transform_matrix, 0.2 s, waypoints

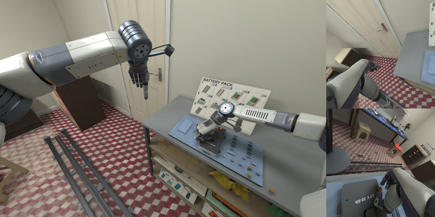R 478 -331 43, 1 0 -100, 4 100 0, 8, tips 17 30 106, 18 64 108, 6 44 74, -10 40 66, -22 39 59. L 589 -40 341, 0 0 -100, -100 0 0, 96, tips 15 12 123, 21 -106 124, 4 -106 125, -13 -107 122, -28 -104 102. Base. Camera 135 -20 560, 79 -18 -58, -23 -97 0
right matrix: -0.999 0.043 0.008 0.478 0.043 0.999 0.002 -0.331 -0.008 0.003 -1.000 0.043; gripper: 0.008; thumb: 0.017 0.030 0.106; index: 0.018 0.064 0.108; middle: 0.006 0.044 0.074; ring: -0.010 0.040 0.066; little: -0.022 0.039 0.059
left matrix: 0.000 -1.000 0.001 0.589 -1.000 0.000 0.001 -0.040 -0.001 -0.001 -1.000 0.341; gripper: 0.096; thumb: 0.015 0.012 0.123; index: 0.021 -0.106 0.124; middle: 0.004 -0.106 0.125; ring: -0.013 -0.107 0.122; little: -0.028 -0.104 0.102
base: 0.000 0.000 0.000

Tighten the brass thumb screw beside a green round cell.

right matrix: -0.894 -0.447 0.001 0.477 -0.447 0.894 0.003 -0.329 -0.003 0.002 -1.000 0.043; thumb: 0.017 0.030 0.107; index: 0.018 0.063 0.107; middle: 0.006 0.043 0.074; ring: -0.010 0.040 0.065; little: -0.021 0.039 0.059
left matrix: 0.000 -1.000 0.000 0.589 -1.000 0.000 0.000 -0.040 0.000 0.000 -1.000 0.341
